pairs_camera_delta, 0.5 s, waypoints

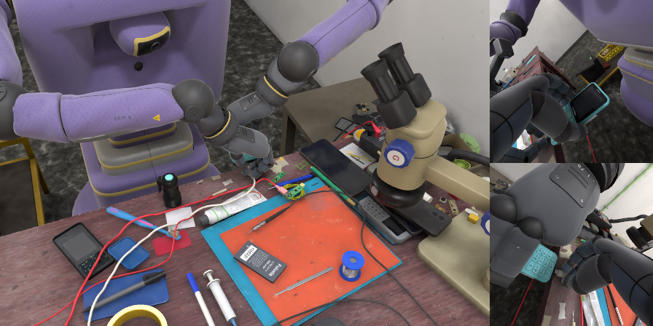R 11 10 902, -1 71 70, 99 -6 8, 3, tips 16 30 106, 26 49 107, 7 49 107. L -14 -50 963, -6 72 69, 95 -16 25, 47, tips 17 -10 105, 26 -72 106, 7 -72 106. Camera 1413, 0 -72 -70

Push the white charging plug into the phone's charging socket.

R: position x=+0 y=+0 z=+1 rotation rx=+0.0 ry=-0.1 rz=+0.0 grip=-3 thumb thumb_x=+1 thumb_y=+5 thumb_z=-1 index index_x=+0 index_y=-3 index_z=-1 middle middle_x=+0 middle_y=-1 middle_z=-1 | L: position x=-3 y=+1 z=+0 rotation rx=+0.0 ry=-1.1 rz=-1.0 grip=-15 thumb thumb_x=+0 thumb_y=-18 thumb_z=-2 index index_x=+0 index_y=+14 index_z=-2 middle middle_x=+0 middle_y=+8 middle_z=-1
